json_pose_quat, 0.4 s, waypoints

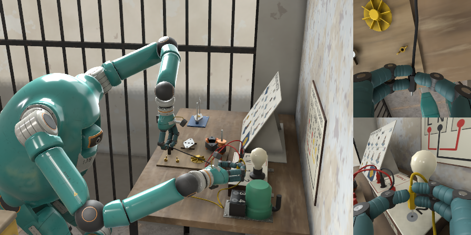R 701 -40 102, 62 78 -7, 78 -62 1, 4, tips 0 -12 130, 12 8 131, -12 10 131. L 416 107 77, 3 3 -100, -26 -96 -4, 4, tips 0 12 130, 12 -8 131, -12 -10 131. Base. Camera 777 -1304 778, -21 91 -37, 98 22 -1
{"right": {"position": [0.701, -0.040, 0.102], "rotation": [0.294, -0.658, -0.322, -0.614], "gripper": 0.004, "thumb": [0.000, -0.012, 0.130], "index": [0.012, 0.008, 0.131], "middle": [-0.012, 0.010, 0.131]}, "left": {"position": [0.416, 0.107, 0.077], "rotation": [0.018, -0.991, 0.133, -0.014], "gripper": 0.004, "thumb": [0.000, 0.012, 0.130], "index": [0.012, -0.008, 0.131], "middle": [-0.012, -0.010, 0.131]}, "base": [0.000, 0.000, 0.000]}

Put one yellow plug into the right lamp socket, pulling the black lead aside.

{"right": {"position": [0.702, -0.038, 0.095], "rotation": [0.304, -0.642, -0.312, -0.630], "gripper": 0.000, "thumb": [0.000, 0.003, 0.120], "index": [0.012, -0.004, 0.123], "middle": [-0.012, -0.004, 0.123]}, "left": {"gripper": 0.000, "thumb": [0.000, -0.003, 0.119], "index": [0.012, 0.004, 0.124], "middle": [-0.012, 0.004, 0.123]}}
